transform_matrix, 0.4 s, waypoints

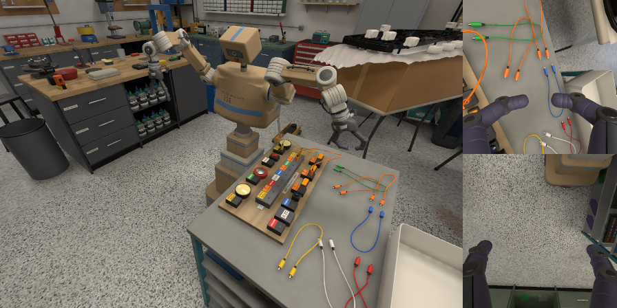R 430 -291 1113, 2 0 -100, 0 100 0, 126, tips 0 -74 146, 0 74 147. L 277 691 1075, -13 51 -85, 28 84 46, 27, tips 0 22 130, 0 -22 130. Base. Camera 1091 703 1551, -64 -48 -60, -60 80 0
right matrix: -1.000 0.001 0.022 0.430 0.001 1.000 0.000 -0.291 -0.022 0.000 -1.000 1.113; gripper: 0.126; thumb: 0.000 -0.074 0.146; index: 0.000 0.074 0.147
left matrix: -0.951 0.279 -0.134 0.277 0.175 0.842 0.510 0.691 0.255 0.462 -0.850 1.075; gripper: 0.027; thumb: 0.000 0.022 0.130; index: 0.000 -0.022 0.130
base: 0.000 0.000 0.000

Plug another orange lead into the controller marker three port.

left matrix: -0.984 -0.060 0.170 0.237 0.009 0.926 0.378 0.782 -0.180 0.373 -0.910 1.047; index: 0.000 -0.021 0.130
